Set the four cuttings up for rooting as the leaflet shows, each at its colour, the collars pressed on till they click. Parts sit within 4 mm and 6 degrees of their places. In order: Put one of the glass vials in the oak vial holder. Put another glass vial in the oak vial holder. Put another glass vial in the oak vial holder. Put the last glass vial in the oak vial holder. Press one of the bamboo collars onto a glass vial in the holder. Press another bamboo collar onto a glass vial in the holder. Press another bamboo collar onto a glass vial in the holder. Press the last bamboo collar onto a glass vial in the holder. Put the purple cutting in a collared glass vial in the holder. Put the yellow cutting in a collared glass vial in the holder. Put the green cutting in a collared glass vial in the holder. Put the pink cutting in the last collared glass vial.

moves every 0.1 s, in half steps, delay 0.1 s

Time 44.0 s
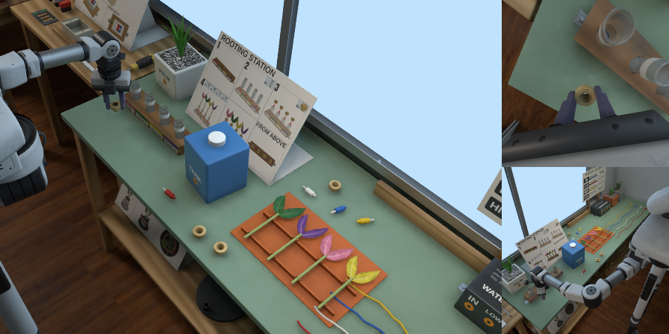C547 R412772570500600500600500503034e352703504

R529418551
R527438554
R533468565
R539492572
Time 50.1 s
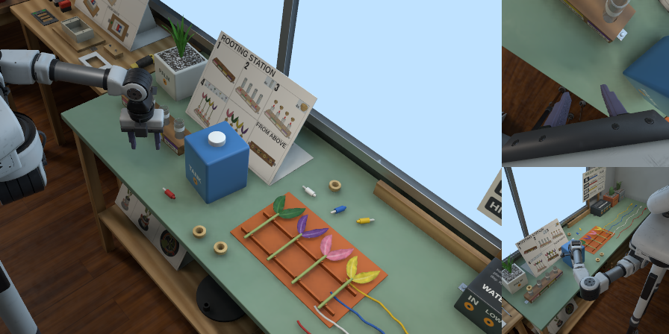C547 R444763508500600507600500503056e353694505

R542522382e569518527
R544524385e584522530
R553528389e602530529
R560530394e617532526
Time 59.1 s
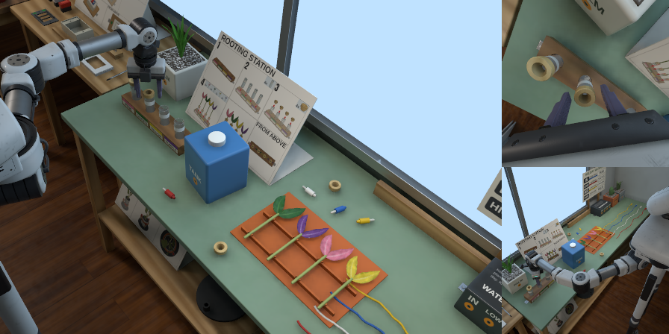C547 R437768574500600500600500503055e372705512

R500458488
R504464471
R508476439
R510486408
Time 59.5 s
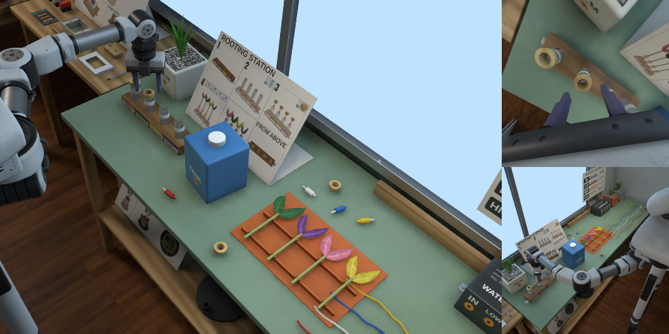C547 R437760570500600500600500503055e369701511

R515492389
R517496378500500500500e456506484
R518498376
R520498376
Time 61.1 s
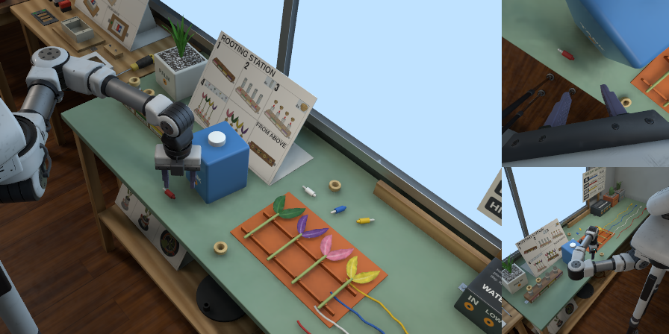C547 R475762469499600501600500503055e398702515

R581546416
R578554419498500498500
R573556428
R563554438e583538467
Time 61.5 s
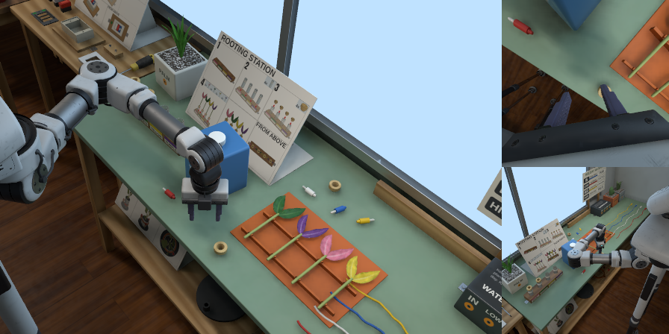C547 R492773451499600500600501503055e424709510

R546542456e558534472
R531528473
R516514489
hold
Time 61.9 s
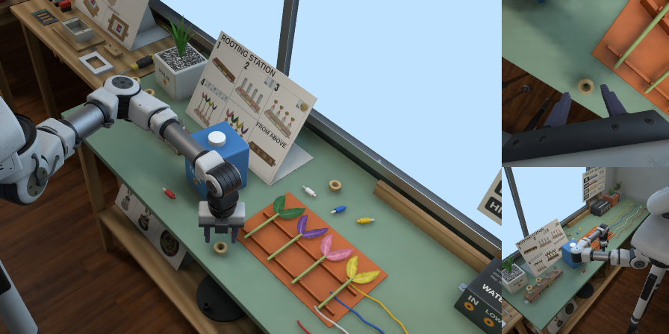C547 R499780444500600500600500503055e433714505

hold
R500500500
R500504500
R498520500
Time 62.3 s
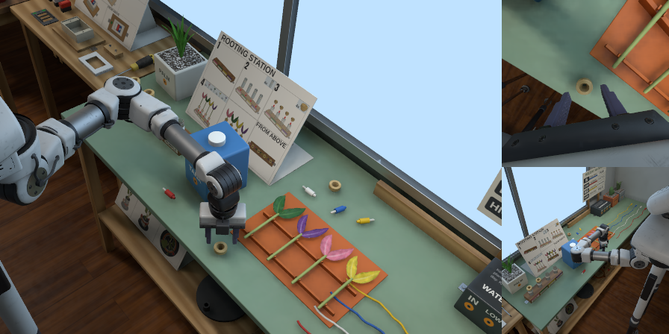C547 R499780444500600500600500503055e433714505

R496536501
R498544500
R500540500
R500524500
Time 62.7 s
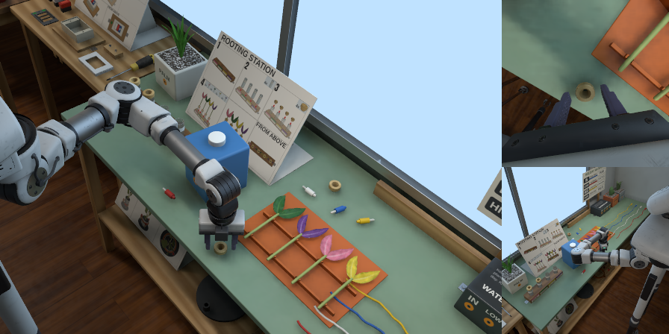C547 R499788444500600500600500503055e432717505

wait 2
R500500500500500500460
R500500500500500500460
R500502500500500500460
hold
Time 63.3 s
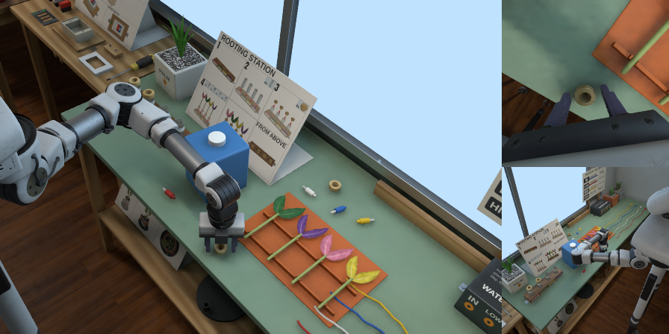C547 R499790444500600500600500503055e432718504

R500500500500500500460
R500500500500500500463
hold
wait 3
R500480500
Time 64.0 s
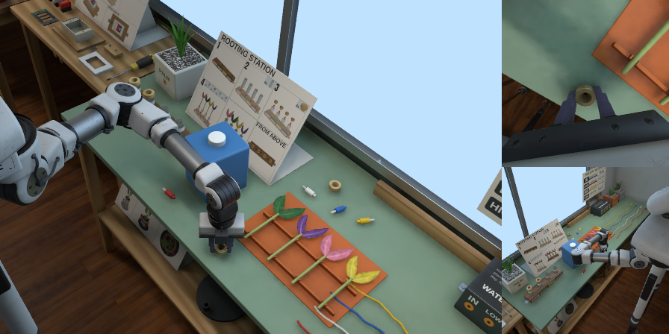C547 R499790444500600500600500503034e432718504

R498460502
R488450513
R473446526
R454438546e435470531
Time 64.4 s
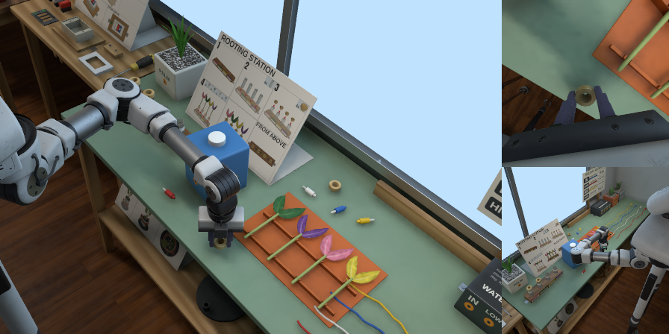C547 R497781446500600500600500503034e429712507

R439434563
R431436573
R426440578
R425448582
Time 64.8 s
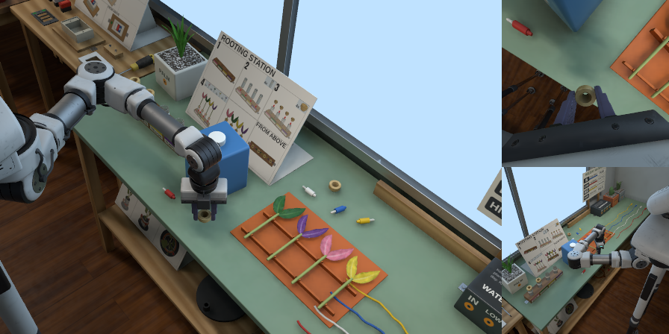C547 R486769458501600500600499503034e413707512

R423456587e379480508
R424464591
R427470592
R432476599
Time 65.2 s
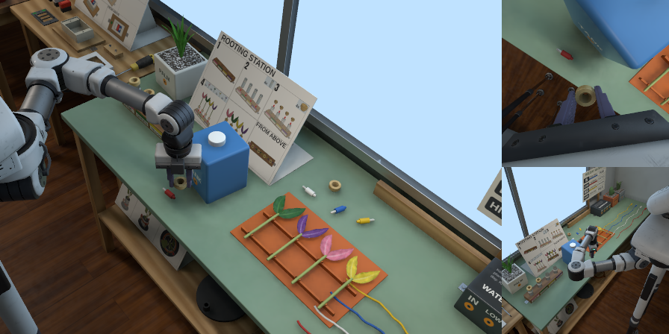C547 R469759476501600500600499503034e387701514

R440482606
R449488610
R460492614
R469496618500500500500e463506487
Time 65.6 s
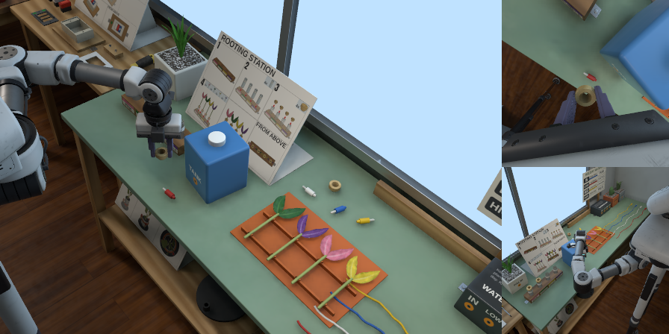C547 R454755502500600500600500503034e363698509

R477500621
R485506621
R492508622
R498512623
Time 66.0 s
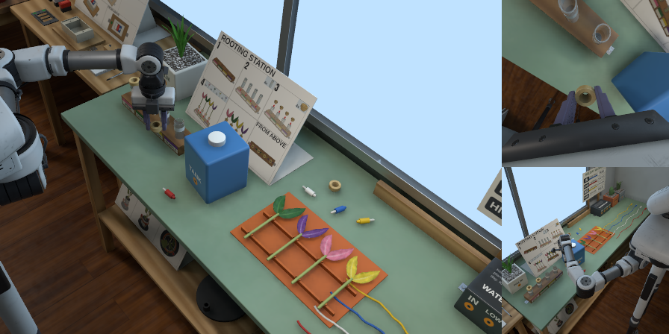C547 R450755525500600499600500503034e361699508

R503514620
R506516611
R507516598
R507512574
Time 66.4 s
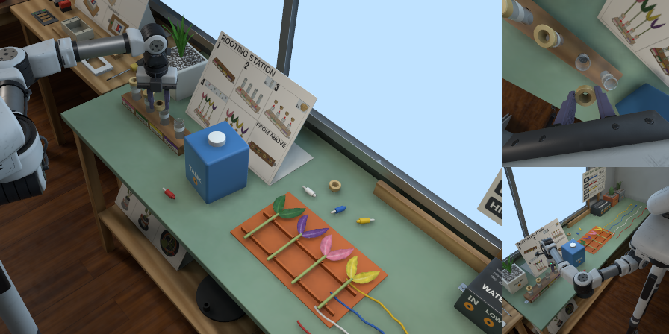C547 R449758553500600499600500503034e371700511

R508508549
R507504523
hold
R502500500
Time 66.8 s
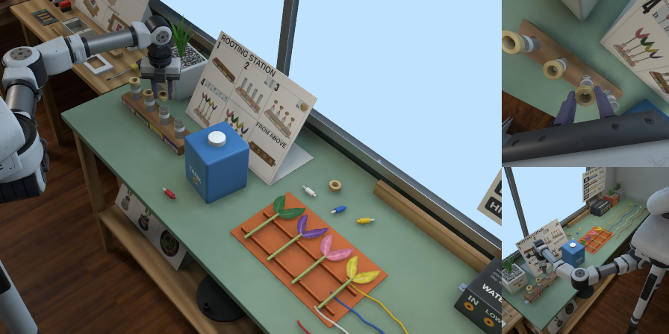C547 R450760562500600500600500503034e374700512

hold
R500502498
R500514492
R501526484
R501530485
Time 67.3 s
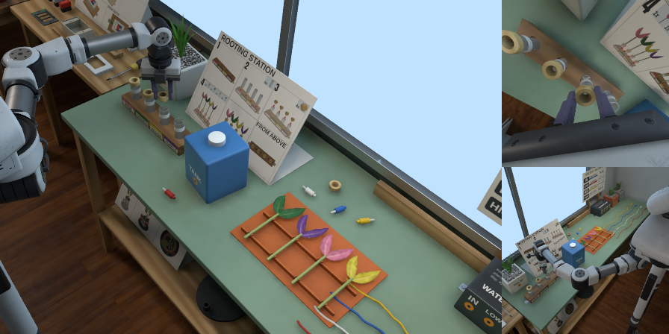C547 R450762561500600500600500503034e373702512

R500526492
R499522496
R500516498
R500508500
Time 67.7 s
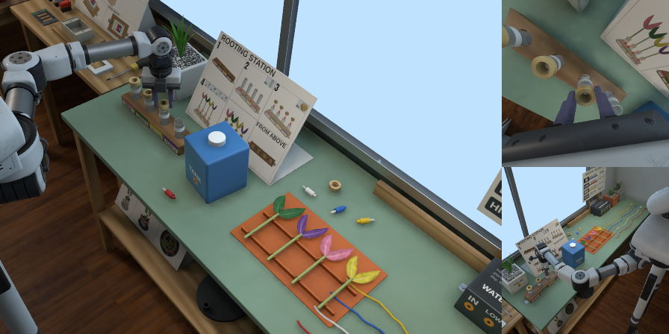C547 R450767559500600500600500503034e373704512

hold
hold
R500508500
R500518500
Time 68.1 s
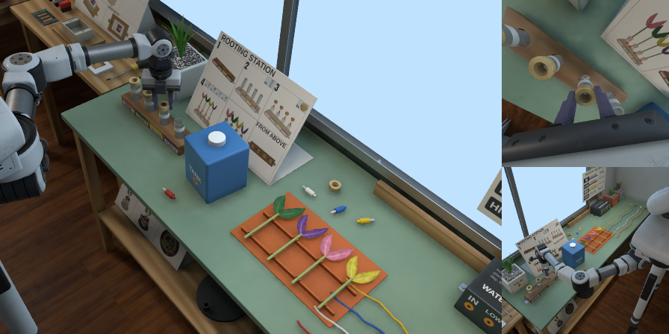C547 R450768560500600500600500503034e373705512

R500522500
R500528500
R500530500
hold
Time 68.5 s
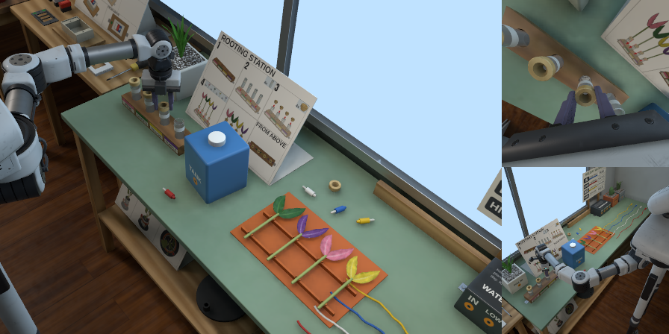C547 R450768560500600501600500503034e373705512

R500518498
R500506498
R500496500
R500488500
R500486500
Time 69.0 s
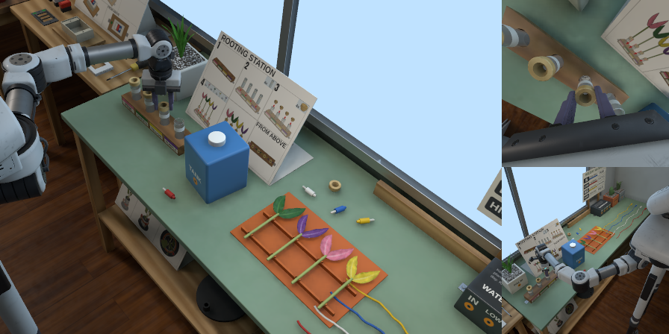C547 R450768560500600500600500503034e373704512

hold
hold
hold
R500508500
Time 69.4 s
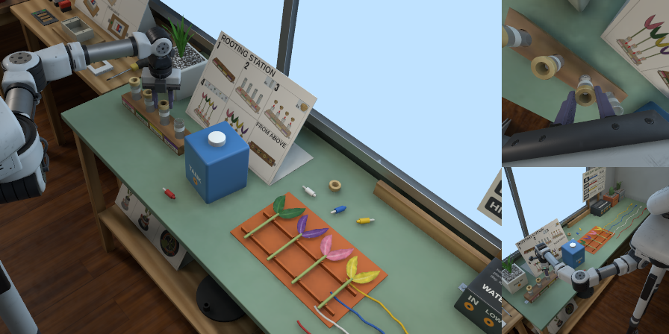C547 R450766560500600500600500503034e373704512

R498516500500500500522
R498514500
hold
hold
hold
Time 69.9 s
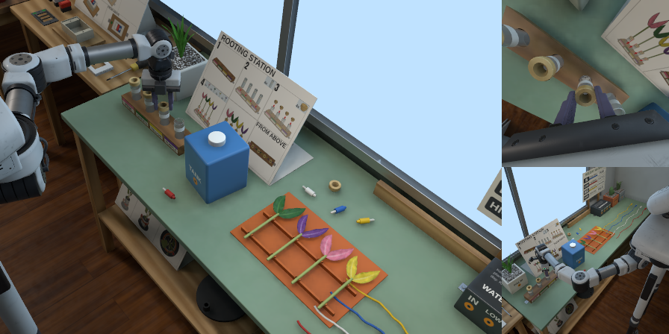C547 R450768560500600500600500502034e373704512

hold
hold
hold
R500496500
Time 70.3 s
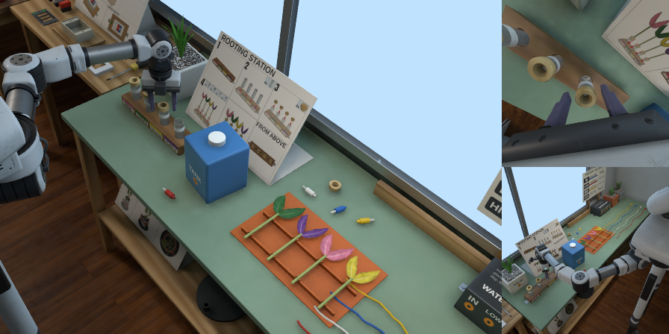C547 R450769560500600500600500503056e373705512

R500482500e502498502
R502464498
R506454491
R516452480
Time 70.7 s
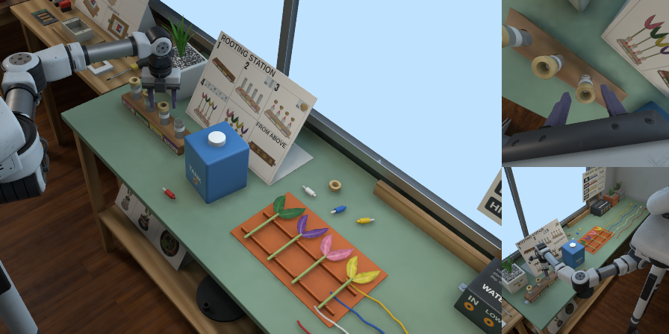C547 R450764559500600500600500503056e373702512

R535452460
R553452440
R567452425
R571452418
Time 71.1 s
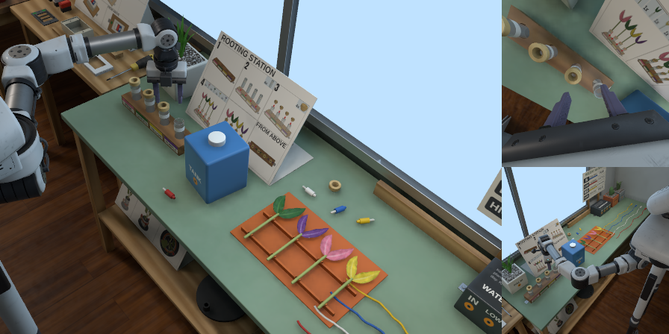C547 R457754551500600500600500503056e375698513

R571450416
R567448419
R563448428
R553454438
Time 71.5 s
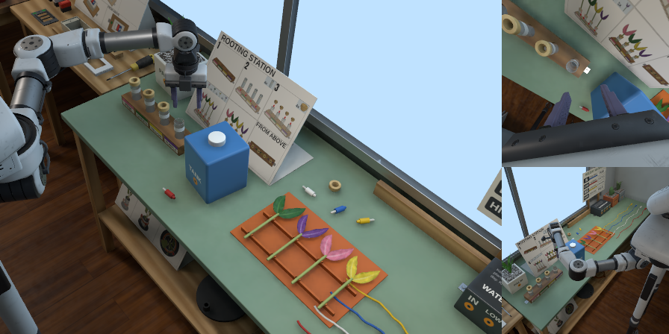C547 R474742532500600501600500503056e387690514

R540464453
R526476468e522494500
R513488485
hold
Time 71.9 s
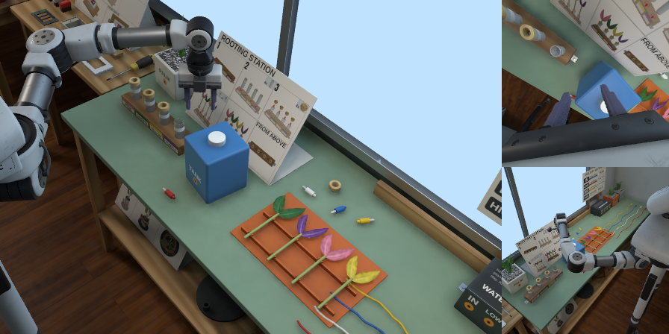C547 R482735523500600500600500503056e393688514

hold
hold
B503497500
B509491500
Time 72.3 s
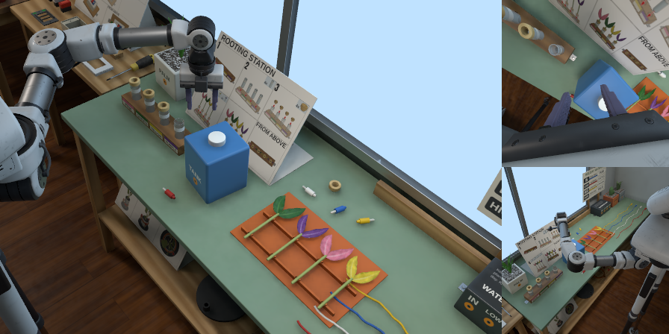C547 R482734523500600500600500503056e393688514

B517483500
B524475500
B530469500
B534465500
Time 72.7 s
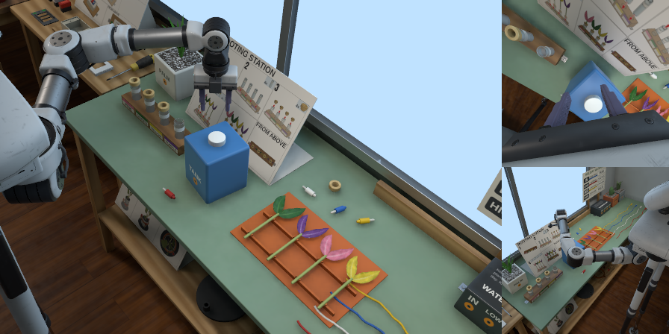C547 R496735522500600500600500503056e407688513

B535464501
B533466501
B529471500
B523477500
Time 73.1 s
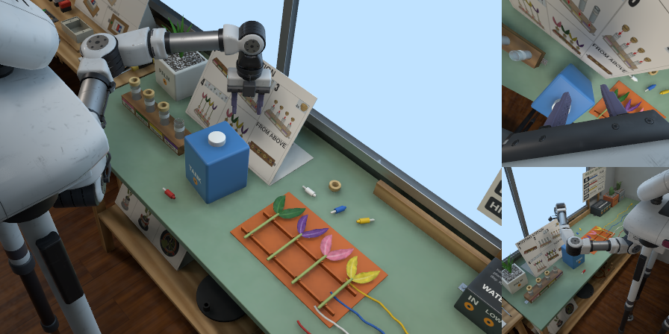C547 R515735521500600500600500503056e423688512

B515485500
B507493500
hold
hold
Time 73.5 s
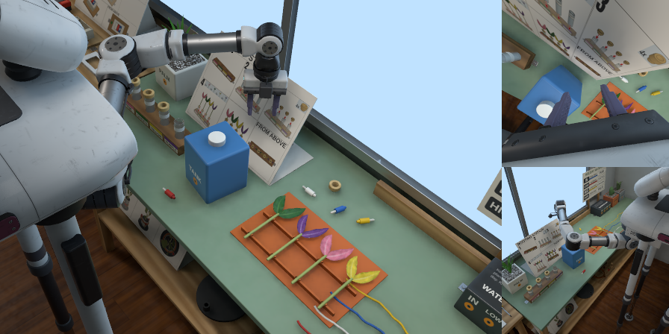C547 R523735520500600500600500503056e434688511

hold
hold
hold
hold
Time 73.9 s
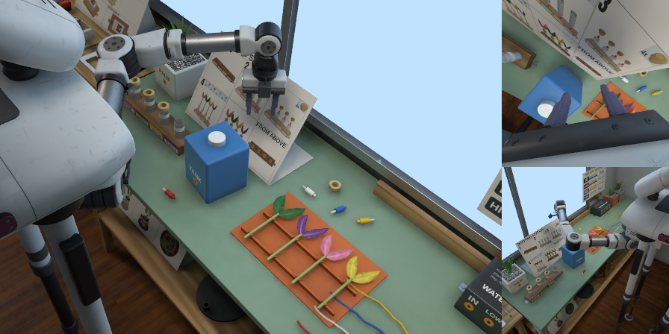C547 R523735520500600500600500503056e433688511

R512506487
R527514470
R544528453
R558538442
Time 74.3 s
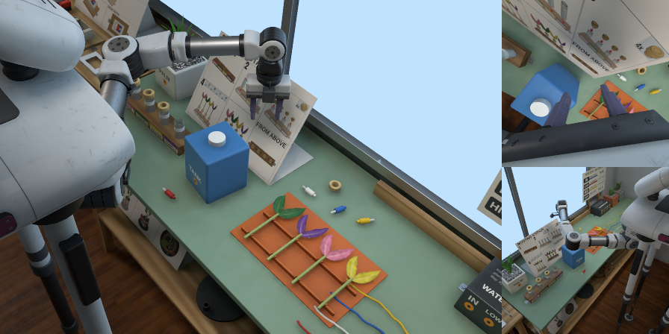C547 R527737516500600500600500503056e436688511

R573548438
R582554441
R588560450
R592562461
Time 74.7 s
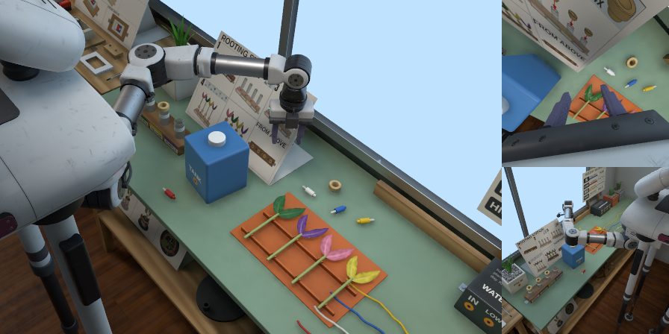C547 R543748503500600500600500503056e451692510

R596566471
R596566479
R596570491
R591574504
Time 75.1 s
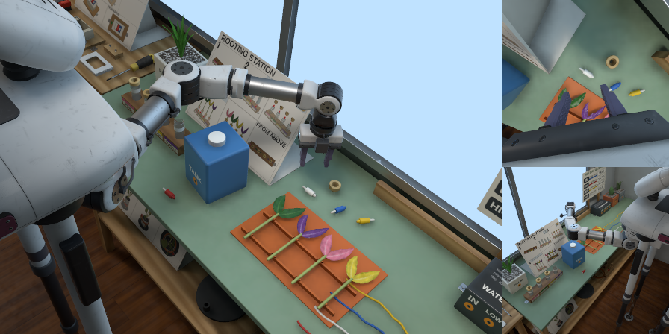C547 R564762497499600500600501503056e471699505

R579572517
R566564524
R546546526
R529532521
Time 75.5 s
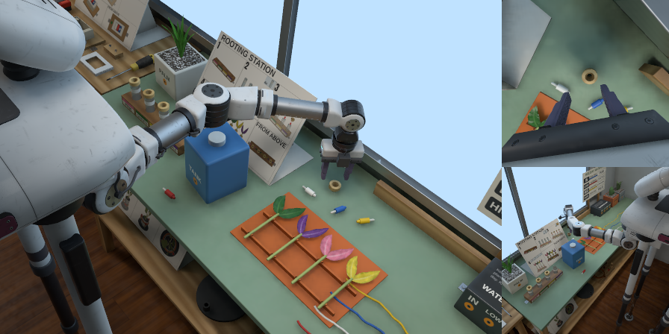C547 R580777501499600500600501503056e489707494

R513514514
hold
R500500502
hold
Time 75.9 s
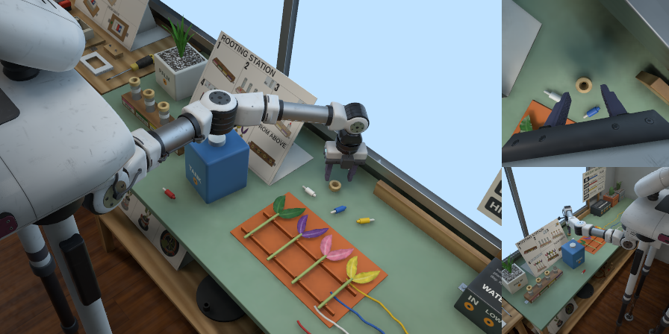C547 R582780503500600500600500503056e494709490

hold
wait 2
R498500500
hold
hold
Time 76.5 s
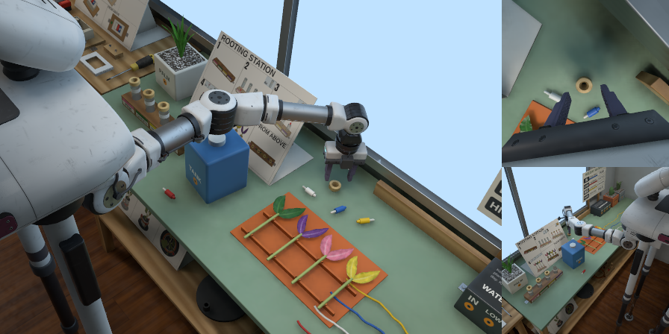C547 R582780503500600500600500503056e493709490

hold
R498520502
R497540505
R496548503
R498542500
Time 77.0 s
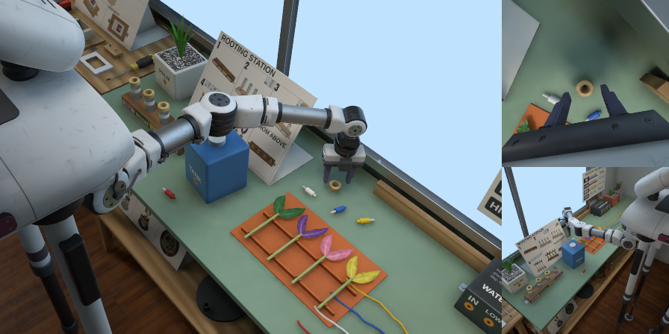C547 R581784504500600500600500503056e493711490

R500526500
hold
hold
R500500500500500498460
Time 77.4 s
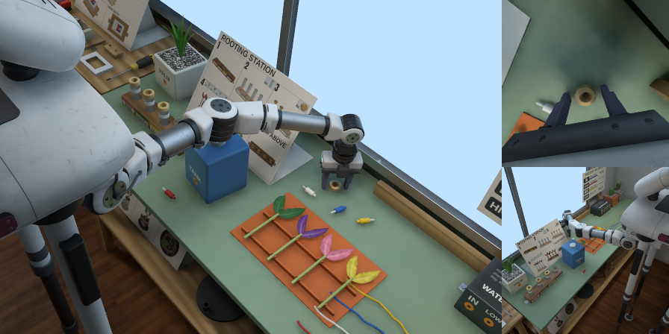C547 R581790504500600500600500503056e494714489

R500500500500500498460
R500502500500500500460
R500502500500500500460
R500500500500500500465
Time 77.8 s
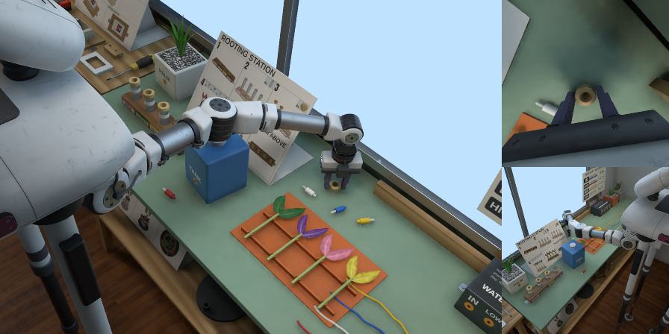C547 R581790504500600500600500503035e493714489

hold
hold
hold
R500482500
R498460498
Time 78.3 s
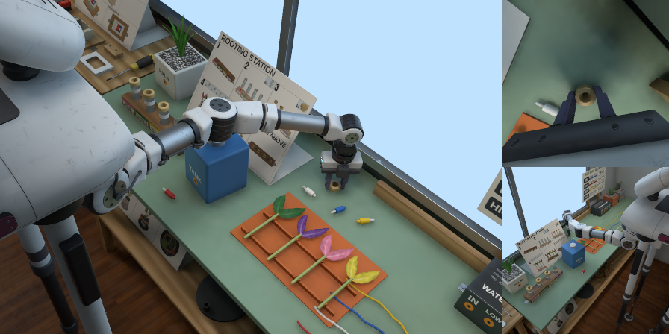C547 R581790504500600500600500503034e493714489

R484446493
R466438484
R446430474
R427424470e425468552
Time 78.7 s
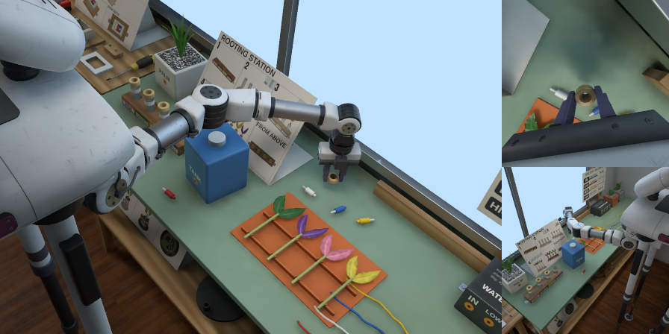C547 R575776500501600501600499503034e484707497

R414424476498500502500
R406426488
R403428505
R402432522
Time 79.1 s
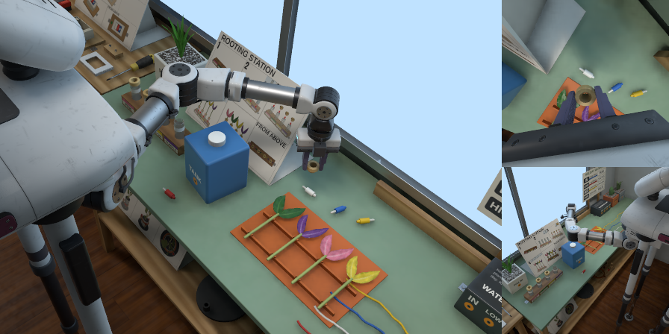C547 R555759498501600501600499503034e465699507

R401438536
R403440544
R404446550
R403450554
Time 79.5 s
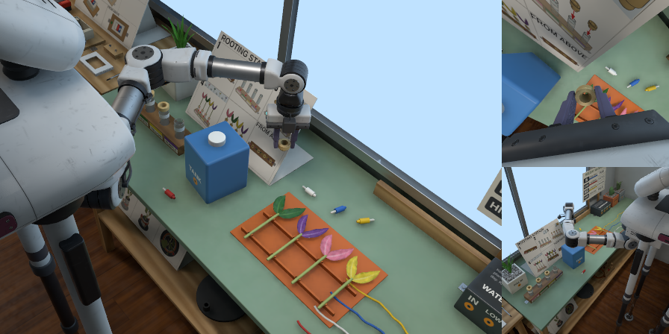C547 R537747505501600500600499503034e449694511

R402456558
R400462561500500502500
R400472561
R398480563e410504487
